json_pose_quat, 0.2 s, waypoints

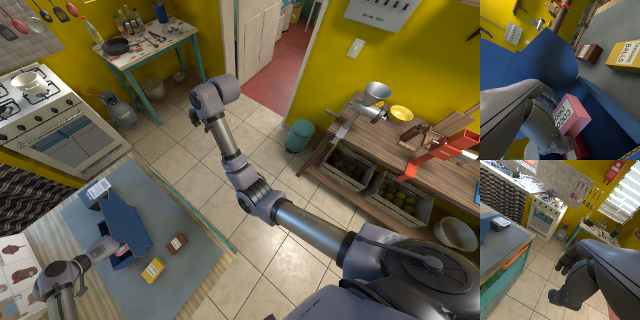R 645 -115 424, -6 13 -99, 94 33 -1, 36, tips 15 22 124, 23 72 125, 5 73 125, -13 73 122, -34 73 109. L 499 417 113, 39 0 -92, -12 99 -4, 50, tips 15 -10 124, 23 -75 125, 5 -75 125, -13 -75 121, -33 -69 109. Base. Camera 215 -33 913, 41 -24 -88, -51 -86 0
{"right": {"position": [0.645, -0.115, 0.424], "rotation": [0.060, -0.578, -0.813, -0.036], "gripper": 0.036, "thumb": [0.015, 0.022, 0.124], "index": [0.023, 0.072, 0.125], "middle": [0.005, 0.073, 0.125], "ring": [-0.013, 0.073, 0.122], "little": [-0.034, 0.073, 0.109]}, "left": {"position": [0.499, 0.417, 0.113], "rotation": [0.198, -0.062, 0.978, -0.010], "gripper": 0.050, "thumb": [0.015, -0.010, 0.124], "index": [0.023, -0.075, 0.125], "middle": [0.005, -0.075, 0.125], "ring": [-0.013, -0.075, 0.121], "little": [-0.033, -0.069, 0.109]}, "base": [0.000, 0.000, 0.000]}

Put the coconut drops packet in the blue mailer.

{"right": {"ring": [-0.014, 0.073, 0.122]}, "left": {"position": [0.499, 0.417, 0.105], "gripper": 0.035, "thumb": [0.016, -0.023, 0.123], "index": [0.022, -0.068, 0.124], "middle": [0.005, -0.070, 0.124], "ring": [-0.013, -0.073, 0.121]}}
